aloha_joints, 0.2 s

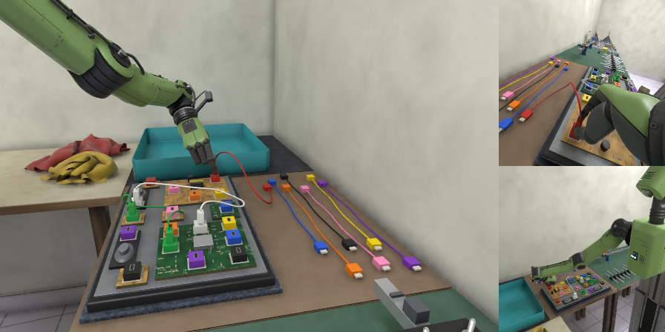R joints 25 35 46 -106 161, 352 -574 77, 0 -35 -94, -100 -2 1, 5, tips 15 33 124, 16 62 125, 7 45 63, -10 43 56. Torso joints 812. Base. Camera -485 -531 359, 93 -16 -32, -17 -99 -1
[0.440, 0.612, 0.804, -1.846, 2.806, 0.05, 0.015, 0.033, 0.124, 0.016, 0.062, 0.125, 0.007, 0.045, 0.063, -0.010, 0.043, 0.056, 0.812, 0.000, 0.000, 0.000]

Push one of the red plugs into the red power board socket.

[0.417, 0.613, 0.827, -1.849, 2.801, 0.00, 0.017, 0.064, 0.110, 0.021, 0.031, 0.111, 0.007, 0.045, 0.063, -0.010, 0.043, 0.056, 0.812, 0.000, 0.000, 0.000]
